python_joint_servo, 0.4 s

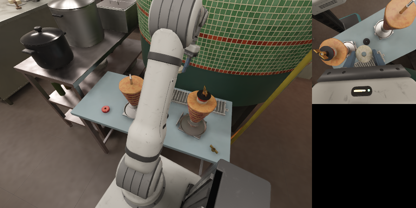R joints 83 30 83 8 87 20, 153 -502 1140, 9 36 -93, 97 -25 0, 51. Torso joints 560. Base. Head -61 50. Camera -39 83 1587, 31 -56 -77, -88 -48 0
arm.servo_j([1.448, 0.520, 1.456, 0.138, 1.523, 0.341])
arm.gripper.move(0.051)
torso.move(0.560)
base.move(0.000, 0.000, 0.000)
head.move(-1.066, 0.881)

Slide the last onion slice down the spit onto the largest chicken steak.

arm.servo_j([1.215, 0.466, 1.534, 0.148, 1.499, 0.355])
arm.gripper.move(0.050)
base.move(0.000, 0.000, -0.001)
head.move(-1.064, 0.881)
